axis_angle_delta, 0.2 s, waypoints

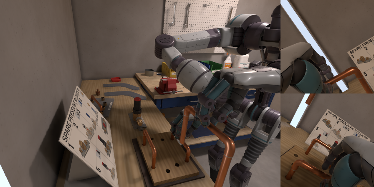R 600 36 950, 39 -6 -92, 90 -17 40, 23, tips 21 36 154, 34 80 155, 9 79 155. L 737 252 1202, 49 -9 -87, -85 14 -50, 10, tips 21 -42 153, 33 -72 155, 8 -72 154. Base. Camera 1013 455 1394, -40 -82 -40, -91 42 3

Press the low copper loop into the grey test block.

right position: 0.1 0.0 -0.4; rotation: -0.68 -0.72 0.16 0.4; gripper: 2.4; thumb: 0.0 0.0 0.0; index: 0.0 0.1 -0.1; middle: 0.0 0.0 0.0
left position: 0.0 0.0 0.0; gripper: 0.0; thumb: 0.3 -2.1 -0.7; index: -0.2 1.2 -0.4; middle: 0.0 0.8 -0.4
base: 0.0 0.0 0.0
